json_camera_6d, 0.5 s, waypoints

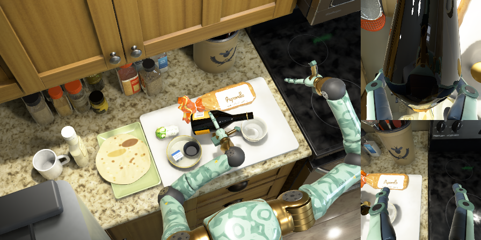R 389 -148 1432, -32 -34 88, 91 -38 18, 83, tips 0 -50 96, 0 49 97. L 111 4 1531, -37 -66 65, 23 61 75, 69, tips 0 41 96, 0 -39 97. Camera 1477, -2 -46 -89
{"right": {"position": [0.389, -0.148, 1.432], "rotation": [-0.279, -0.857, -0.433, 0.906, -0.384, 0.178], "gripper": 0.083, "thumb": [0.000, -0.050, 0.096], "index": [0.000, 0.049, 0.097]}, "left": {"position": [0.111, 0.004, 1.531], "rotation": [0.900, -0.431, 0.071, 0.234, 0.613, 0.754], "gripper": 0.069, "thumb": [0.000, 0.041, 0.096], "index": [0.000, -0.039, 0.097]}}

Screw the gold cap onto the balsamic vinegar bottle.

{"right": {"position": [0.389, -0.148, 1.432], "rotation": [-0.279, -0.857, -0.433, 0.906, -0.384, 0.177], "gripper": 0.083, "thumb": [0.000, -0.049, 0.096], "index": [0.000, 0.049, 0.097]}, "left": {"position": [0.111, 0.009, 1.528], "rotation": [0.904, -0.415, 0.103, 0.198, 0.620, 0.760], "gripper": 0.054, "thumb": [0.000, 0.003, 0.091], "index": [0.000, 0.015, 0.077]}}
